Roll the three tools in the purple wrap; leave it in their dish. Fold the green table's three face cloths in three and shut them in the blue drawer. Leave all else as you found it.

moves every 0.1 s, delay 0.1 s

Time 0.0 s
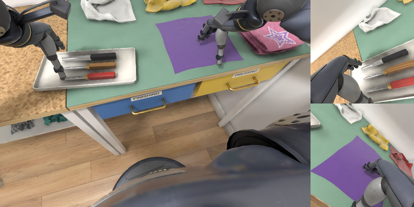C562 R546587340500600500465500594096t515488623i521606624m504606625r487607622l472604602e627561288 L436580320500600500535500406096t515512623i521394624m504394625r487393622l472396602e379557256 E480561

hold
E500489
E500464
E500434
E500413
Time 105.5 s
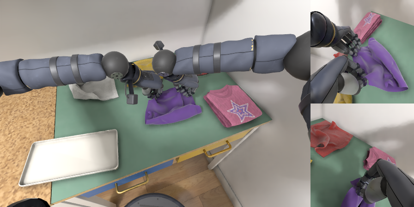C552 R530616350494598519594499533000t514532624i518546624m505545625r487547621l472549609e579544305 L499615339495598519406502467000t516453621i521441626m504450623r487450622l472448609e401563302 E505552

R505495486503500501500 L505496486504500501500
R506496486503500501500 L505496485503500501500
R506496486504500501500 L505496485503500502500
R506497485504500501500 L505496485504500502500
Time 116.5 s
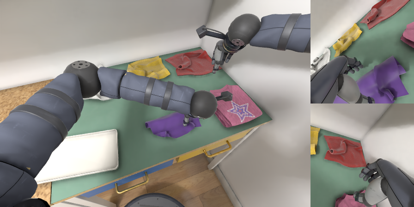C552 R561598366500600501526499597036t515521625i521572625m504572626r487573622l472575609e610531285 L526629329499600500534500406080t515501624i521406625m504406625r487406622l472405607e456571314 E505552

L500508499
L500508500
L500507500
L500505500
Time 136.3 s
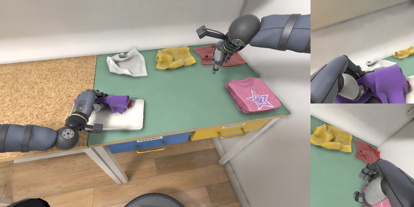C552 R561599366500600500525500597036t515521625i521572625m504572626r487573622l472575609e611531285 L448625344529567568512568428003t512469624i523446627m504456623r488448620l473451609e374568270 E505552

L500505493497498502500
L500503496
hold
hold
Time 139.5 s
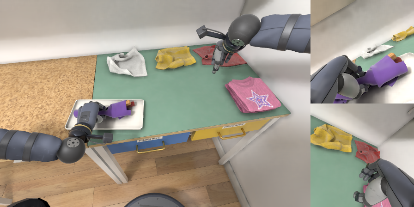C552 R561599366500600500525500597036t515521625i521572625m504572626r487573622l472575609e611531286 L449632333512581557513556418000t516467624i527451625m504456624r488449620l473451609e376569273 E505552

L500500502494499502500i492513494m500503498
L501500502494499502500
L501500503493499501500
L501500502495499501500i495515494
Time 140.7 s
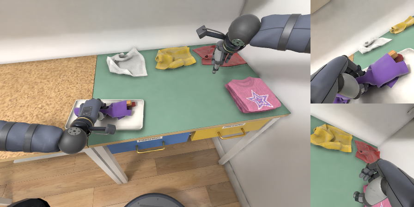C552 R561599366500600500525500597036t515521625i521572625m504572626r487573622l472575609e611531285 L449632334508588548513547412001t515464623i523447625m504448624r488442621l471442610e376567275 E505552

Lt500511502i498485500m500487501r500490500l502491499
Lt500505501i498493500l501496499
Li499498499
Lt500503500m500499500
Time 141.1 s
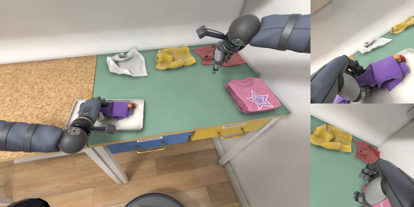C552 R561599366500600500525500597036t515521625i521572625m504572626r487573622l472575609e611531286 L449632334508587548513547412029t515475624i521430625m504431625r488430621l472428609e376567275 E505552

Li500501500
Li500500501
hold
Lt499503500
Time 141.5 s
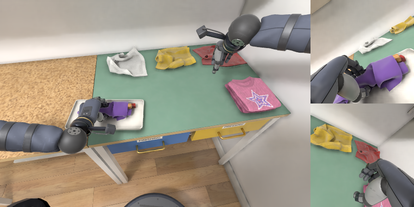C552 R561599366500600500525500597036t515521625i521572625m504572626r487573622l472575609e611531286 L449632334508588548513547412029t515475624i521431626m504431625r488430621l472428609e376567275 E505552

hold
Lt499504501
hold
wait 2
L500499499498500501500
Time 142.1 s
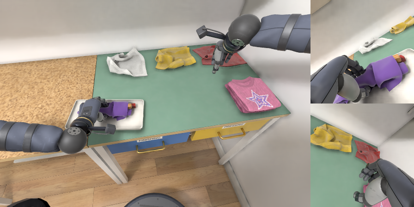C552 R561599366500600500525500597036t515521625i521572625m504572626r487573622l472575609e611531286 L449632334508588548513547412030t515475624i521431626m504431625r488430621l472428609e376567275 E505552

L500496497496500501500
L501493497496499501500t500503500
L501491498496499501500t500499500e500492502
L500490499496500501500t501497500e500490501
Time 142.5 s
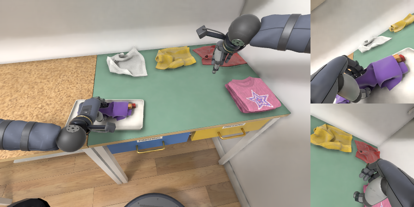C552 R561599366500600500525500597036t515521625i521572625m504572626r487573622l472575609e611531286 L449630333506590543513542410033t514479625i521431626m504431625r488430621l472428609e376565275 E505552

L499490499496500501500
L498490499494502502500
L496488499492505503500
L492487499491507503500
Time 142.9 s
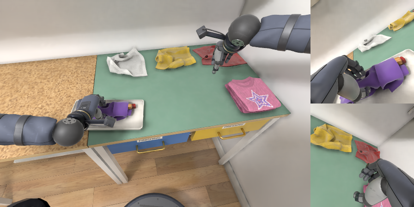C553 R561599366500600500525500597036t515521625i521572625m504572626r487573622l472575609e611532285 L448626332505593535510535407030t515476625i521431626m504431625r488430621l472428609e374560272 E505552

L488486499490509503500
L483484499489509503500
L480482498489509503500
L478482498489510503500
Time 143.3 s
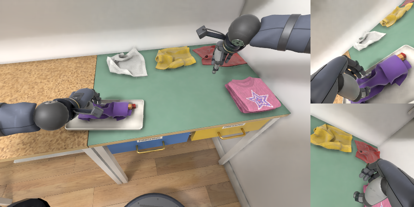C552 R561599366500600500525500597036t515521625i521572625m504572626r487573622l472575609e611532286 L442620331504598520496520402030t515476625i521431626m504431625r488430621l472428609e368555260 E505552

L479483498490510503500
L487489498494506502500
L496496499
hold
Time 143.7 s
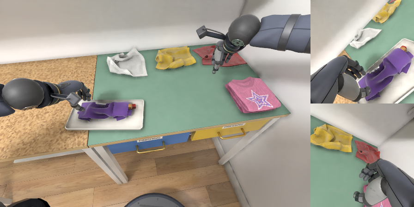C552 R561599366500600500525500597036t515521625i521572625m504572626r487573622l472575609e611532286 L435614330502600509485509401030t515476625i521431626m504431625r488430621l472428609e367554253 E505552

hold
hold
R479503492500496500500t500505500i500497501m500496500r500496500l500495500 L497501499499503500500t500501500i500499500m500499500r500499500l500499500
R459506485500492500500r500495500 L494502498498505501500
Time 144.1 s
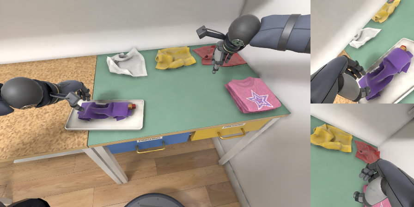C552 R560599366500600501524499597036t515521625i521572625m504572626r487573622l472575609e610531286 L435614330502600508485508402030t515476625i521431626m504431625r488430621l472428609e366554252 E505552

R451508483500490500500i500496500 L492503498497506501500
R452507483500490500500t500506499i500497499m500498499 L492503498497507501500
R453508483500490500500t500501500m500499500 L494502498498507501500
R455509482500490500500i500499500 L496502498498506501500
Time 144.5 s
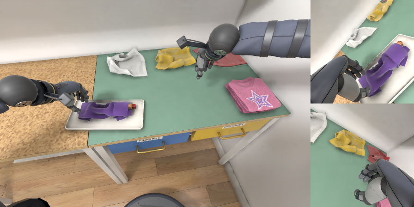C552 R540602358500600500510500600025t515528624i521568625m504567625r487568622l472570609e602532292 L432615329501600504475504403032t515477625i521430626m504430625r488429621l472427609e366555249 E505552

R456509482499490501500e477499513 L496503499497506501500
R456508483500490501500 L496503499497506501500
R455508483500491500500 L497503499499506500500
R455509481500492500500 L497503499500506500500
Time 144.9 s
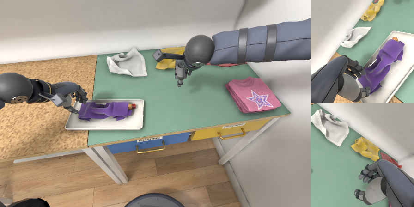C552 R520606350500600500494500600025t515527624i521567625m504567626r487568622l472570609e591532298 L430616328500600500466500406032t515477625i521430626m504430625r488429621l472427609e366555248 E505552

R455509480500492500500 L497504499500506500500
R454510480500492500500 L498504498500506500500
R453510480500493501500 L499504498500506500500
R454510480501493501500 L499504499500506500500
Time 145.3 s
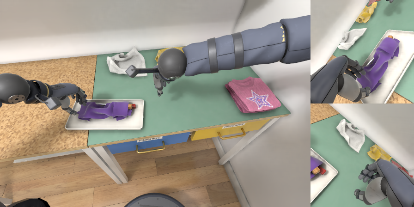C552 R500610342500600500483500598025t515527624i521567625m504567626r487568622l472570609e577535303 L429618327500600500457500410032t515477625i521430626m504430625r488429621l472427609e365555247 E505552

R457509481501492500500 L499504499501506499500
R460510481500492500500 L498504499501506499500
R463511484500492500500 L498505499500506500500
R467511487500492501500 L499505499500506500500
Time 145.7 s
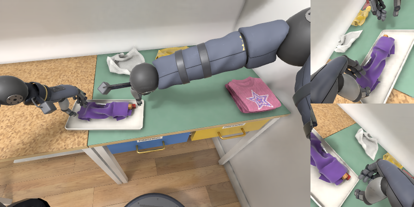C552 R481615333500600501471499596025t515527624i521567625m504567626r487568622l472570609e563538306 L428620327501600501449502414032t515477625i521430626m504430625r488429621l472427609e365556246 E505552

R474512490500493501500e482514503 L500506499500506500500
R480512492501494500500e487521503 L499507499500506500500
R483514495501495500500e492527503 L499508499500506500500
R486515496500496500500e495532503 L499509500500505500500
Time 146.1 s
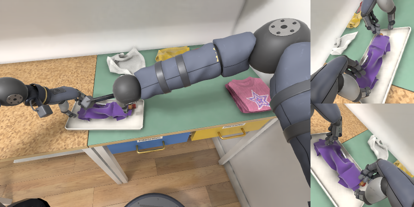C552 R470620329500600501462499592025t515527624i521567625m504567626r487568622l472570609e556546307 L428622327501600501441501419032t515477625i521430626m504430625r488429621l472427609e365556246 E505552

R489516497500497501500e497530502 L500510500500504500500e501497504
R493516498500498501500e497528500 L500511499500504500500
R496511499e500517500 L500508499500503500500
Re500505500 Le500500501
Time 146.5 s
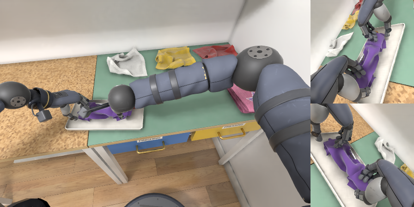C552 R466627328499600501458499591025t515527624i521567625m504567626r487568622l472570609e555558308 L427627326501600501436501423032t515477625i521430626m504430625r488429621l472427609e365557247 E505552

L500499500
hold
hold
hold
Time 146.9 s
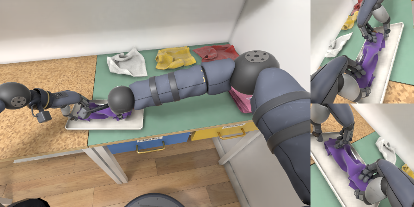C552 R466627328499600501458499591025t515527624i521567625m504567626r487568622l472570609e555558308 L427627327501600501436502423032t515477625i521430626m504430625r488429621l472427609e365556247 E505552

R500503498e502505500 L500503500
R501506496e502512499 L500506500e501500503
R501507495e502514499 L501507501
R501507497e502512499 L501507501
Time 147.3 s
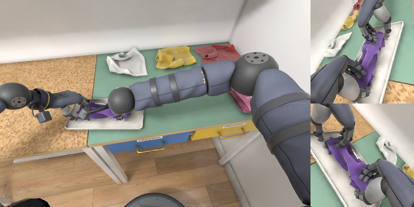C552 R466629327499600501458499591025t515527624i521567625m504567626r487568622l472570609e556562307 L428629327501600501436502423032t515477625i521430626m504430625r488429621l472427609e366556248 E505552

R501508498e502513499 L500507501
R500506499e502515498 L499506501
R500506499e501513498 L500506500
R500507500m500501500e501512498 L501506499
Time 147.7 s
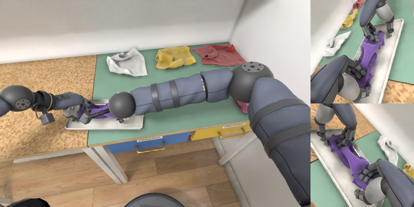C552 R466631326499600501458498591025t515527624i521567625m504567625r487567621l472570609e556567307 L428632327501600501436502423032t515477625i521430626m504430625r488429621l472427609e366556250 E505552

R501506501e502512498 L500506499
R501507500e502515497 L500506500
R501508501e502514497 L500507501m500498501
R500508501r500501500e501513497 L500506501
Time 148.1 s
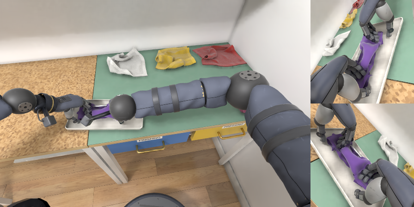C552 R465633326499600502458497591025t515526625i521567625m504566625r487567621l472570609e557573306 L428634327501600502436502423030t515477625i521430626m504432624r488429621l472427609e366556251 E505552

R501508501
R501507501m500502501 L500503501m501496501
hold
Rr500502501
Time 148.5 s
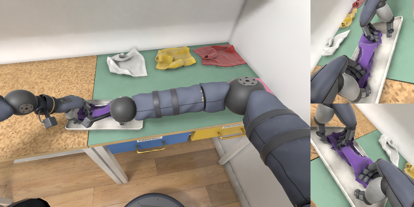C552 R466634326499600502458498591026t515526625i521567625m504567625r488567621l472570609e557575306 L428634327501600502436502423031t515477625i521430626m504431625r488429621l472427609e366556251 E505552

Rt500501500r500501501l500499500 Lt500498500i500501500m500498501l500501500
Rt500506500i500495500m500495500r500496500l500495500 Lt500493500i500506500m500504501r500505500l500505500
Rr500495500 Lm500505500
Rt500505500i500495500m500495500r500495500l500495500 Lt500493500i500506500m500506500r500505500l500505500
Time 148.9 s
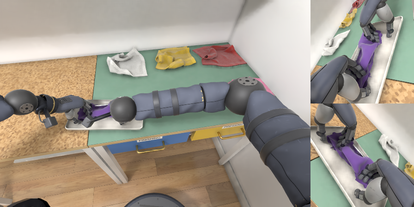C552 R466635326499600502458498591023t515528625i521566625m504567625r488566622l472568609e557575306 L428634327501600502436502423029t515475625i521432626m504431626r488430621l472429609e366556251 E505552

Rt500505500i500495500m500495500r500495500l500495500 Lt500494500i500506500m500506500r500505500l500505500
Rt500505500i500494500m500495500r500495500l500495500 Lt500493500i500506500m500505500r500505500l500505500
Rt500505500i500494500m500496500r500495500l500495500 Lt500493499i500507499m500506499r500505500l500505500
Rt500505500i500494500m500495501r500495500l500495500 Lt500492499i500507499m500506499r500505500l500505500
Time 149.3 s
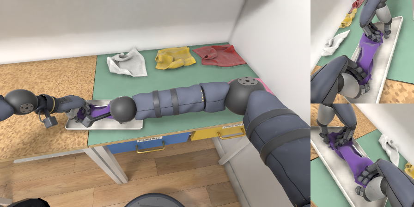C552 R466634327499600502458498591008t515536625i521559626m504559625r488558622l472561609e557575306 L428634327501600501436502423013t515467625i521440626m504439626r488438622l472437609e366556251 E505552

Rt500505500i500494500m500496501r500495500l500495500 Lt500493499i500506500r500505500l500505500
Rt500505500i500493500m500495500r500495500l501495500 Li500505500m500504501r500505500l500505500
Rt500506500i500493499m500494500r500495500l501495500 Lt500495500i500506500m500504501r500505500l500505500
Rt500506500i500493499m500495500r500495500l500495500 Li500507499m500505500r500505500l500505500
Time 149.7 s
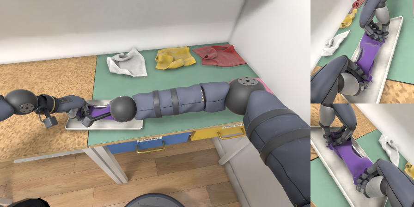C552 R466634327499600502458498591000t515541625i521553626m504553625r488552622l472554609e557575306 L428634327501600502436502423000t515461624i521446626m504445626r488444622l472443609e366556251 E505552

Rt500506499m500495500r500496500l500495500 Lt500494499i500507498m500506499r500505500l500505500
Rt501509497i499493497m500497499 Lt500493499i500503499m500506499r500505500l500505500
Rt502517494i499489496m500495498 Lt500496498i500504498m500502499r500505500l500504500
Rt503525490i498486494m501494497 Lt501487496i499509497m500503498
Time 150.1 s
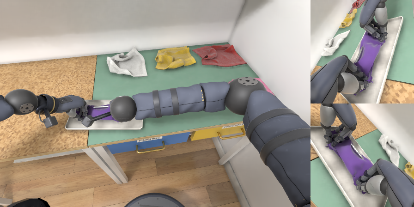C552 R466634326499600502458498591000t515541626i521550625m504549626r488548622l472549609e557575306 L428634327501600502436502423000t515461626i521448626m504449626r488450622l472449609e366556251 E505552

Rt503526490m501494497 Lt502480492i498513495m500505497
Lt502474490i498514494m500506497
hold
hold
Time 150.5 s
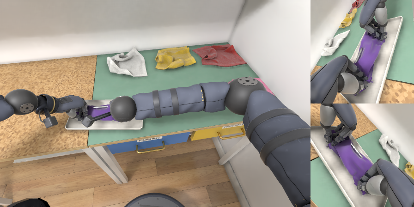C552 R466635326499600502458498591000t514543625i517551626m504548625r488547622l472549609e557575306 L428634327501600501436502423000t515460625i520447626m504449626r488453622l472451609e366556251 E505552

Li499516494
hold
Lt503476490
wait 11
R500498501e501501500 L498498501
R501495502e502504499 L497494501
R501492502e502500500 L498490501
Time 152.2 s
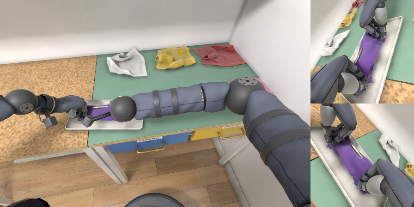C552 R466634326499600501458499591000t512544625i517552626m504548625r488547622l472549609e558575305 L427634327501600501436501423000t514460625i519447626m504449625r488453622l472451609e366556250 E505552

R500490502500499500500e501496501 L500489500
R500490502 L500489500
R500491503 L499489501
R500491503 L499490502
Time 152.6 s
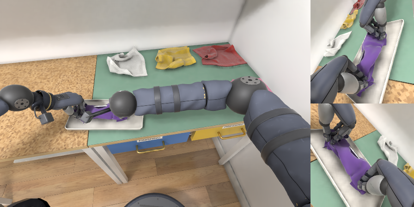C552 R466630327499600501457499590000t513544625i517552626m504548625r488547622l472549609e558574306 L427630327501600501436502423000t514460625i519447626m504449625r488453622l472451609e366556249 E505552

R500491503 L499490502
R500492503t502502499i504496499m500502500r500502500l500501500 L499490503
R500492503t502500499i504498499r500504500l500504500 L499490503
R500492504i503498499m500502500r500503500l500504500 L499490504
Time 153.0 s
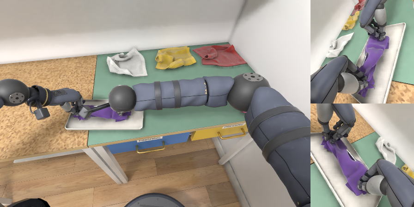C552 R466626329499600501457499590000t514543625i520552626m504549625r488548622l472549609e558571306 L427625329501600501436502423000t514460625i519447626m504449625r488453622l472451609e365556248 E505552

R500491504t501506498i500496499m500500499 L499490504
R500491504t501508497i499495498 L499490505
R499492504t501504499i500496499 L499491505
R499492505i500497499m500500501e499500500 L499491505
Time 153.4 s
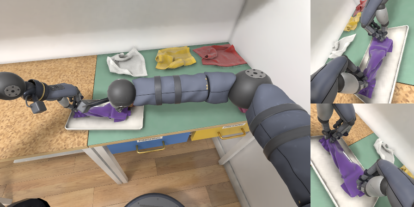C552 R466623330499600501457499590000t515543625i521552626m504550625r488551622l472553609e558569307 L426621330501600501436502423000t514460625i519448626m504449625r488453622l472451609e366555248 E505552

R499492505t501504499i500496499e500505499 L498491505
Rt501503499i499497499 L499494503
hold
Rt500502499i500498499
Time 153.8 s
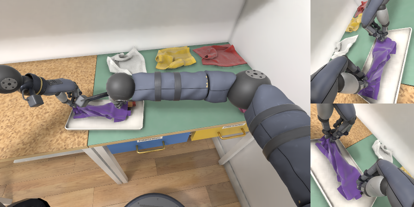C552 R465620332499600501457499590000t515542625i521551626m504550625r488551622l472553609e558570306 L425617332501600501436502423000t514460625i519448626m504449625r488453622l472451609e366555249 E505552

hold
hold
Rt501503499i500501500
L500500500
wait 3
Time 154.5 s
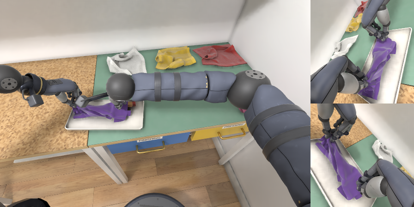C552 R465620332499600501457499590000t514540625i522549625m504550626r488551622l472553609e558570306 L425618332501600501436502423000t514460625i519448626m504449625r488453622l472451609e366555249 E505552

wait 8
Ri501502500
hold
Rt500503499
Rt500502499
hold
Rt501503499
hold
Ri500502500
hold
hold
hold
R504497498500502500500t501504499i500503501 L500495502
R508494497500503500500t500499499i501506501m500504500r499504500l499504501 L499490505
R509492496500503500500t500488501i502516502m500514501r499514501l499512501 L499488506
R509493496500503500500t500479500i501522501m500519501r500518500l500521500 L500488506
